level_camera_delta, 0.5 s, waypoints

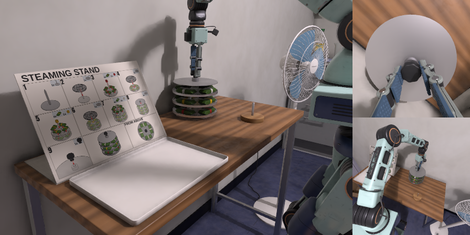R 86 179 1205, 0 100 0, 33 0 -94, 34. Base. Camera 379, 0 31 95, 100 -1 0

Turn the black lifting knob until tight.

R500500500500589500494 B500501500
